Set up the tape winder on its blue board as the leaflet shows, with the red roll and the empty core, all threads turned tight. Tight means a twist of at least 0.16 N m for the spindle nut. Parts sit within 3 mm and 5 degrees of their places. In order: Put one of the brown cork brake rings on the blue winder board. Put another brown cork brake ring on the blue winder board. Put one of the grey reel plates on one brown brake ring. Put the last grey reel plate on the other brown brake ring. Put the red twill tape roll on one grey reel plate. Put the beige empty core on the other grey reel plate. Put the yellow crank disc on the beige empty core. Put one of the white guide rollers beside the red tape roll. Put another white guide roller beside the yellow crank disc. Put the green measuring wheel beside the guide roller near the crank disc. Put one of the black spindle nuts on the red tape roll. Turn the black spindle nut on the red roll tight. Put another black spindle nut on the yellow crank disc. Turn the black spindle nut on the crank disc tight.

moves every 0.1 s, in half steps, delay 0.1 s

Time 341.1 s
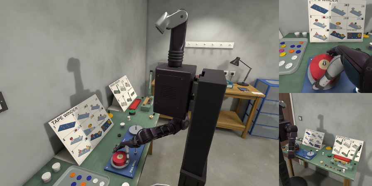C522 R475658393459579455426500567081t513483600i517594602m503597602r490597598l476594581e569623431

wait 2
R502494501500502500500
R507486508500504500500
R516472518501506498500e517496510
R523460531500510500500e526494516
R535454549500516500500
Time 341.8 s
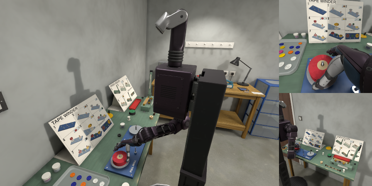C522 R477655394459580456427500569081t513483600i517594602m503597602r490597598l476594581e571623432

R547456570500522500500
R553466586500526500500
R553486595500530500500e566476533
R553502599501530498500e562474537
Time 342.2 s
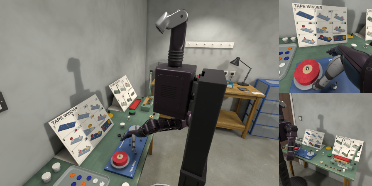C522 R486646407453579462437500578081t513483600i517594602m503597602r490597598l476594581e582620436

R553510601501530498500e559470538
R551512600503532499500e556468537
R551514600502532501500
R550514602500532500500
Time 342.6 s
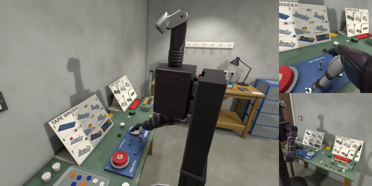C522 R496647428447580472454501589081t513483600i517594602m503597602r490597598l476594581e594614444

R550514602500532500500
R551514600503532499500e539464531
R551514600503532499500e533464533
R551514600501532498500e531466532
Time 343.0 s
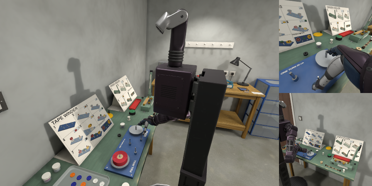C522 R507650448442580484474501597081t513483600i517594602m503597602r490597598l476594581e603607450

R551514600501532498500e528466526
R549514600501532498500e524468524
R550514602501532498500e520470524
R550514602503532499500e518474524
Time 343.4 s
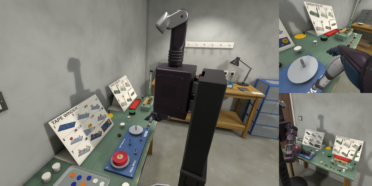C522 R517652469440580497495501600081t513483600i517594602m503597602r490597598l476594581e609600456

R550514602503530499500e514476522
R549512600501530498500e511478520
R549512600501532498500e506482520
R547512594501530498500e502486519
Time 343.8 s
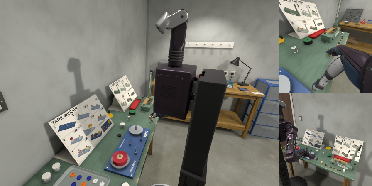C522 R528655490441580509516500599081t513483600i517594602m503597602r490597598l476594581e612595461

R539510582501526498500e501490518
R532508565501520498500e498494514
R522506548503516499500e498498510
R513504528502510501500
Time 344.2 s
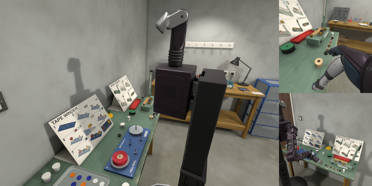C522 R537657507444580519533500594081t513483600i517594602m503597602r490597598l476594581e612592465

R505500513
hold
hold
hold
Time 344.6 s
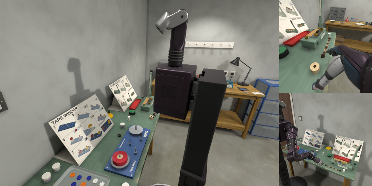C522 R539658511444580523537500593081t513483600i517594602m503597602r490597598l476594581e612592465

Ri500503498m500499500
Rt500501501i499501499m500484501r499492502l500499501
Rt500503502i497498500m500457491r499464500l501482508
Rt500506503i496496501m501447474r501442479l504453503
Rt500506503m502459462r502449461l506442479
Rm502481474r502473462l505459462
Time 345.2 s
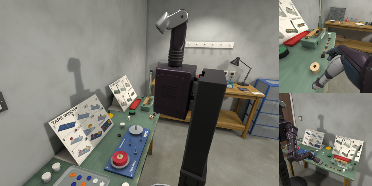C522 R539658511444580523537500593074t513485601i515589604m503556593r489560597l477573590e612592465

Rm501495488r501493479l502484468
Rm500499494l501499485
hold
R494504499t500511501i500488500r500500496l501501498
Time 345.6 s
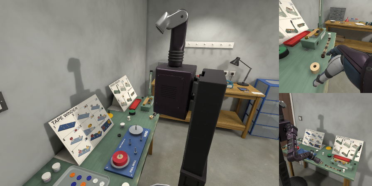C522 R539658511444580523537500593059t513489603i513586605m505537566r491533560l482532553e612592465

R488514501
R483520503t500514501i500489500l500500499
R482522505t500511500
R482522505t500505500i500496500
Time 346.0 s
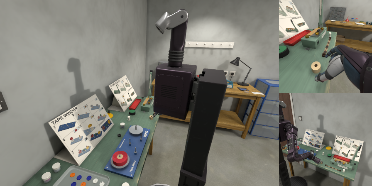C522 R537660511444580523537500593042t513501605i513574605m505537562r491533556l482533550e610594465

R482522505t500505500
R482522505t500504500i500494500l500500499
R482522505t500502500i500499500l500500499
R482520505t500505500i500493500m500500499r500501499e481514507
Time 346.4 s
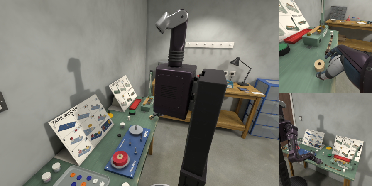C522 R534664512444580523537500593032t513508605i513569605m505537562r491533556l482533550e606599465

R486518502t500499500i500501500m500499500l500500501
R490512502t500499500m500499500l500500501
Rm500500501
hold
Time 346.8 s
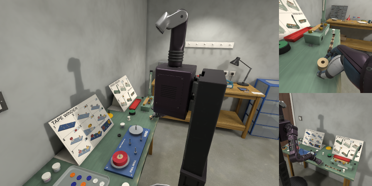C522 R531668513444580523537500593029t513510605i513568605m505536562r491534555l482533550e603601465

hold
Rt500505500i500495500
hold
Rt500505500
Rt500505500i500495500
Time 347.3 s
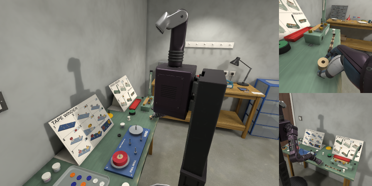C522 R531668513444580523537500593025t513513605i513565605m505537563r491534555l482533550e603601465

Ri500495500
Rt500504500i500495500
Rt500505500i500495500
Rt500501500i500499500
Rt500507498i500493498m500500499l501500499
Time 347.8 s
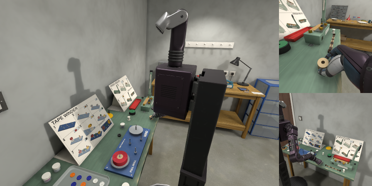C522 R531668513444580523537500593018t513517605i513560606m505537563r491534555l482533550e603601465

Rt501513496i501486496m500500497r500500498l501500498
R498498499t501518495i502482495
R496488498m500500497r500500498l501500498
R495474496t501518496m500500497r500500498l501500498
R487460481500498500500r500500498
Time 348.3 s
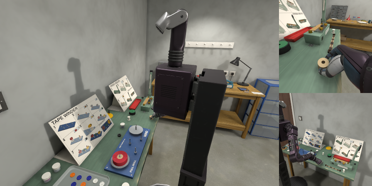C522 R531667513444580523537500593016t512519604i513558605m505537559r491534553l483533548e604600466

R475454464500494500500i502483495m500500497r500500498l500500498
R458456439500488500500e500500500
R445464419500484500500m500500497r500500498l500500498e493512492
R436468409500482500500e484524482
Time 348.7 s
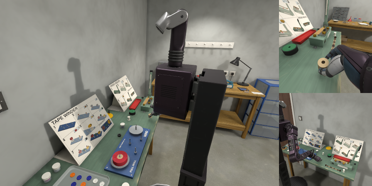C522 R527659507443580520534500594016t512519604i512558605m505537556r492534551l482533546e605600465

R435468406500480500500e479530475
R435468402500480500500m500501498r500501498l500501498e476538456
R435470402500480500500e473546426
R433470401500480500500e468550397
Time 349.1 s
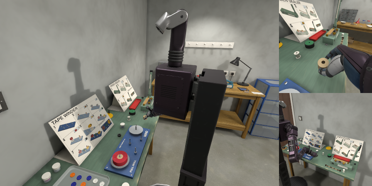C522 R514653488442580513522500598016t512519604i512558605m505537554r492534549l482533544e601606460

R434468404499482502500e462544386
R442472416499484502500r500501499l500501499e464532402
R452478432500486500500e468522435
R465492451500488500500
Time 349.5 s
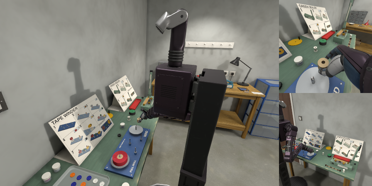C522 R502647469440580506510500600016t512519604i512558605m505538553r492535548l482534543e594614439

R476504467
R488508483
R494502493
R499500497500498500500
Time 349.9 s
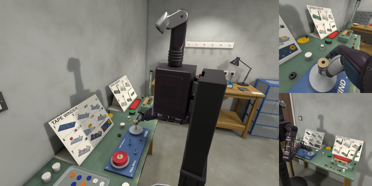C522 R497646462440580503504500600016t512519604i512558605m505538553r492536547l482535542e590617434

hold
hold
R498502499
R500506500
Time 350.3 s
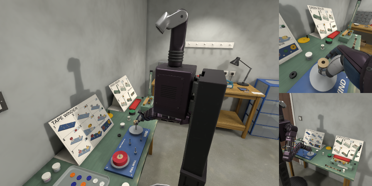C522 R497646462440580502503500600016t512519604i512558605m505538553r492536547l482535542e590616434

R502510501
R502512501
R500514500
R500514500
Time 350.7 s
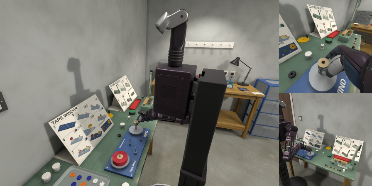C522 R497648462440580502503500600016t512519604i512558605m505538553r492536547l482535542e591616434

R499512497
R499508497
hold
R498502499
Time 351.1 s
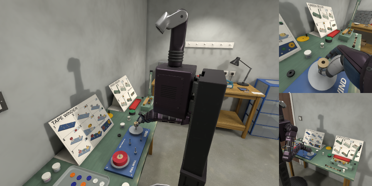C522 R498650462440580502503500600016t512519604i512558605m505538553r492536547l482535542e591616434

hold
hold
R496510498
R496522498
R496534498500502500500e497502501
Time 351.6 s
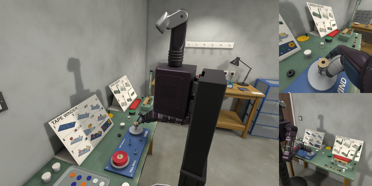C522 R498651462440580502503500600016t512519604i512558605m505538553r492536547l482535542e591616434

R498538499
R498534499
R498522499
Rt500517496
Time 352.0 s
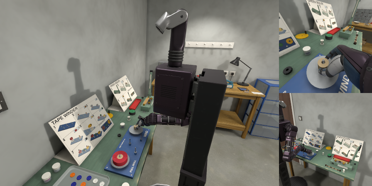C522 R497658462440580503504500600016t512519604i512558605m505538553r492536547l482535542e590616434

hold
hold
Rt501509498i502491498
Rt501500500i500500501
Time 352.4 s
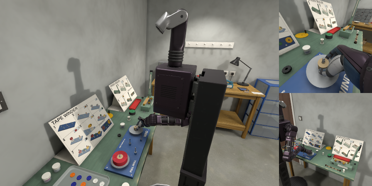C522 R497659462440580502504500600017t511519604i512558605m505538553r492536547l482535542e590617434

Rt501498500i500502500
Rt501496500i500504500
Rt501491500i500509499m500499502r500500501l500500501
Rt501491500i500509500m500500505r500497503l500498504
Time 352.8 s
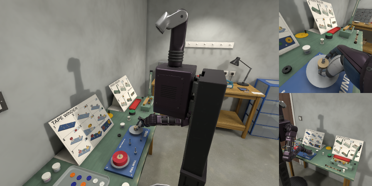C522 R497659462440580502504500600020t512516604i512561605m505538553r492536547l482535542e590617434

Rt500494500i500506500m500500505r500499505l500499503
Rt500498500m500500505r500499503l501499505
Rm500500504r500500502
Rt500501500m500499504r500500502l501499503
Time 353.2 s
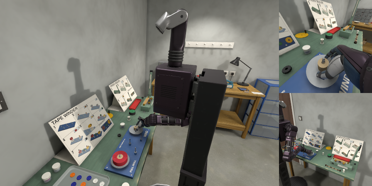C522 R497659462440580502504500600032t513508604i513569605m505537558r492534551l482534546e590617434

R496494498l500499502
R496484498r500500502
R490472507r500500502l500500501
R478466519
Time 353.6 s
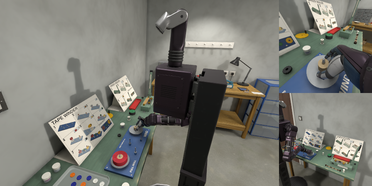C522 R497658462440580502504500600031t513509604i513570605m505536562r492534553l482532549e590617434

R461470537
R443484557r500500501e447522548
R431494569501500503500e436522558
R427500572e431518559
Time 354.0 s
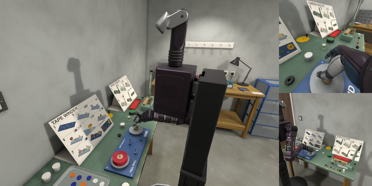C522 R491652469440580503504500600031t513509604i513570605m505536562r492534555l482533550e584619439

R429500573
R429498573500498500500
R433498575
R437500579
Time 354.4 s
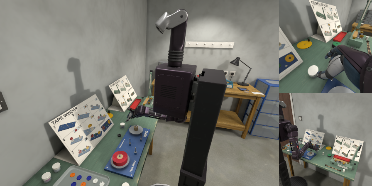C522 R476652484439579502504500600031t513509604i513570605m505536562r492534555l482533550e570622450

R452500579e453492555
R475500574501500503500e473488554
R493498563
R505498546
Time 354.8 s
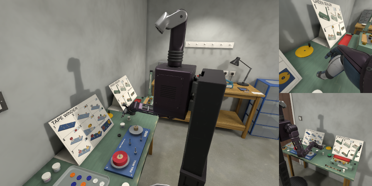C522 R467653500439579502503500600031t513509604i513570605m505536562r492534555l482533550e560621461

R506498529
hold
hold
hold
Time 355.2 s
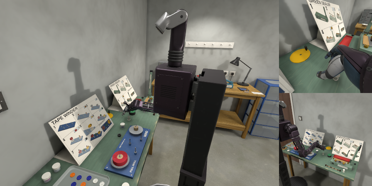C522 R468653507438579502503500600031t513509604i513570605m505536562r492534555l482533550e560620465

hold
hold
hold
R500500496
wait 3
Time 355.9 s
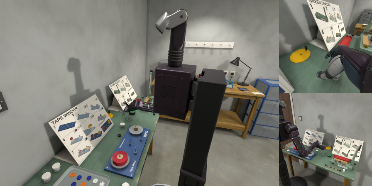C522 R468653507438579502503500600031t513509604i513570605m505536562r492534555l482533550e560620465

R500500500 B501500500
B510497500
B524494500
B535491500
B538490500
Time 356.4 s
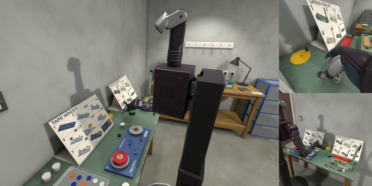C522 R465652509438578503503499600031t513509604i513570605m505536562r492534555l482533550e556620468

B532492500
B517496500
hold
hold
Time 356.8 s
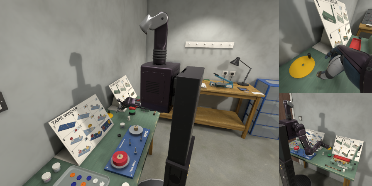C522 R453654520439579502503500600031t513509604i513570605m505536562r492534555l482533550e546620477

hold
hold
hold
hold
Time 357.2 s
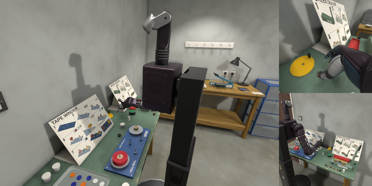C522 R455653519438579502503500600031t513509604i513570605m505536562r492534555l482533550e546620477

hold
hold
hold
hold
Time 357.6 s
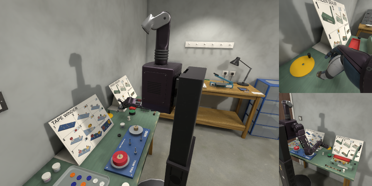C522 R454653519438579502503500600031t513509604i513570605m505536562r492534555l482533550e546620477

hold
Rt500496501i501505501m500501507
Rt500490501i504512501m499506524
Rt500484500i505514500m499528539
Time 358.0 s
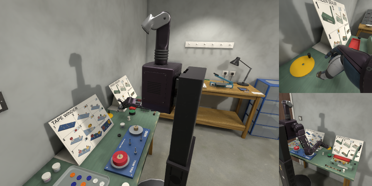C522 R454653519438579502503500600035t513507605i513573606m505536566r492534555l482533550e546620477

Rt500485498i505512498m500548534
Rt500490498i504508498m501541519
Rm501526503
Rm501513499
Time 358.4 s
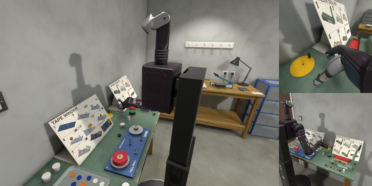C522 R454653519438579502503500600081t512491604i519588605m505581606r492534555l482533550e546620477

hold
R495502502t500509501i500491501m500489500
R482506510t500515501i500488501m500487500
R470510517t500515501i500487500m500488500
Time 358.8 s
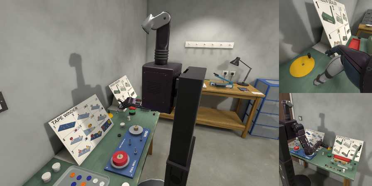C522 R454653519438579502503500600076t513494604i520583606m505582605r492534555l482533550e546620477

R459516527t500512500i500489500m500488500
R449520534t500512500i500488500m500488500
R443522538t500511500i500488500m500488500
R439524538t500505500i500498500m500499500
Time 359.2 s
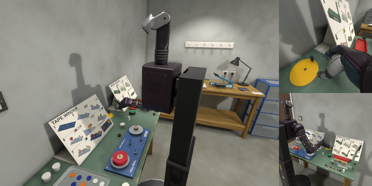C522 R445657525438579502503500600044t513511605i520568605m505567605r492534555l482533550e537619479

R441526537t500500499i500498500m500498500
R447528529t500501500i500498500m500498500
R459528518t501508499i500493499m500494499r500500498l500500499
R468526507t500501500i500499500m500499500r499500500l501500500
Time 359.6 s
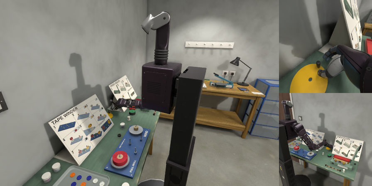C522 R434662532438579502503500600036t513514604i520564605m505563605r492534555l482533550e523616481

R479520502t500507499i500496499m500496499r500500499l500500499
R487512499t499499500i500501500m500501500r500500501l500500501
hold
Rt500497501m500502501
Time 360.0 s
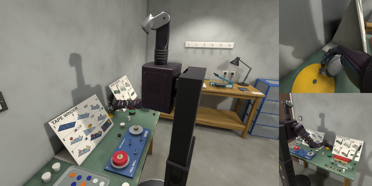C522 R430666533438579502503500600029t513519604i520561605m505561604r492534555l482533550e515613481

R501500498
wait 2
Rt500505500i500498501m500496500
Rt500506500i500496501m500495500
Rt500506500i500495500m500495500
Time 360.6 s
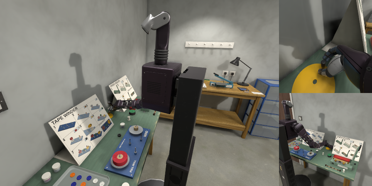C522 R430666533438579502503500600031t513518605i520562605m505561605r492534555l482533550e515613481

Rt500505500i500493500m500495500
Rt500505500i500493500m500495500
Rt500504500i500494500m500495500
Rt500505500i500493500m500494500
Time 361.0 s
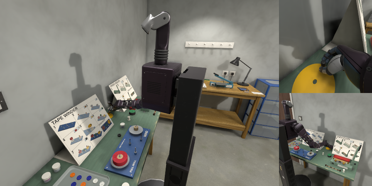C522 R430666533438579502503500600017t513525605i520554606m505555605r492534555l482533550e515613481

Rt500505500i500493500m500494500
Rt500501500i500493500m500496500
Rt500507497i499497498m500497498l500500499
Rt501515495i499495497m499495497r500500498l500500498
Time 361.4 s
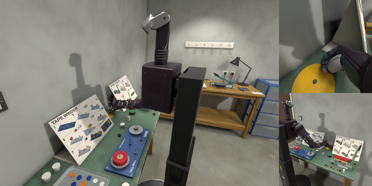C522 R430666533438579502503500600010t513526606i520549607m505550606r492534555l482533550e515613481

Rt502522492i498493496m499493496l501500498
Rt502519493r500500497l501500498
R501488498t502519493i498491496m500491496l501500498
R503476497t502518493i498490496r500500498e515502511
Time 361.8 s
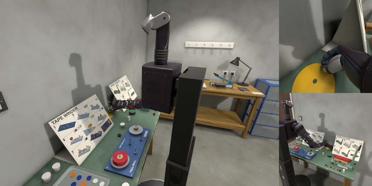C522 R430666533438579502503500600008t513529604i520549606m505550605r492534553l483533548e515613481

R517464492r500500498l500500498
R535456485
R564460472i498491497r500500498l500500498
R588470461500498500500
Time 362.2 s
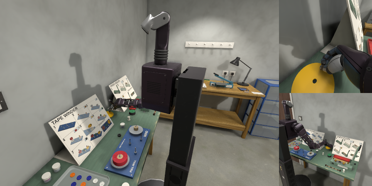C522 R433660532438579502504500600008t513529604i520548605m505550605r492533551l482533546e521615482

R600478449r500500498l500501498e616520487
R599480442500498500500e614512482
R588480428500498500500e604510471
R574480415500496500500r500501499l500501499e590508458
